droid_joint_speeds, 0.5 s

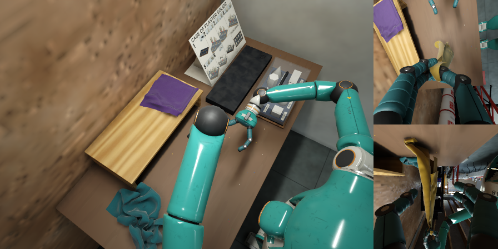R joints 38 82 -43 102 -23 55 -9, 412 -208 183, 6 95 -32, -100 4 -8, 72, tips 0 -45 145, 12 44 147, -12 44 146. L joints 127 42 -73 84 -68 93 -126, 449 -18 432, 20 -14 -97, -92 31 -23, 0, tips 0 0 143, 12 -4 147, -12 -4 148. Torso joints 477. Base. Camera 278 268 1121, 31 -41 -86, -83 -55 -4

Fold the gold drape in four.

[-0.05, 0.01, 0.00, 0.00, -0.01, 0.00, -0.05, 0.43, 0.000, 0.000, 0.000, 0.000, 0.000, 0.000, 0.000, 0.000, 0.000, -0.05, 0.03, 0.01, 0.24, 0.01, -0.07, 0.17, 1.00, 0.000, 0.000, 0.000, 0.000, 0.000, 0.000, 0.000, 0.000, 0.000, 0.000, 0.000, 0.000, 0.000]
